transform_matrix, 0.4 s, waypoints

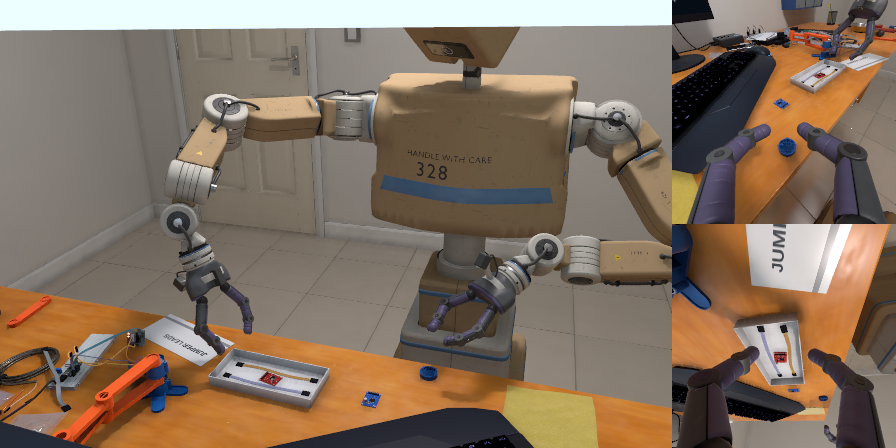R 498 -353 62, 10 41 -91, -97 23 -1, 56, tips 0 -37 146, 0 36 147. L 409 20 87, 64 -64 -42, -71 -71 0, 30, tips 0 23 146, 0 -23 147. Camera 1277 152 672, -86 -32 -40, -34 94 -4
right matrix: -0.203 -0.974 0.099 0.498 -0.886 0.226 0.406 -0.353 -0.418 -0.006 -0.909 0.062; gripper: 0.056; thumb: 0.000 -0.037 0.146; index: 0.000 0.036 0.147
left matrix: 0.296 -0.707 0.642 0.409 -0.301 -0.707 -0.639 0.020 0.906 -0.004 -0.423 0.087; gripper: 0.030; thumb: 0.000 0.023 0.146; index: 0.000 -0.023 0.147

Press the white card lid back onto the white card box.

right matrix: -0.242 -0.963 0.118 0.464 -0.871 0.270 0.411 -0.467 -0.428 -0.003 -0.904 0.056; gripper: 0.057
left matrix: 0.297 -0.706 0.643 0.409 -0.302 -0.708 -0.639 0.020 0.906 -0.004 -0.423 0.086; thumb: 0.000 0.024 0.147
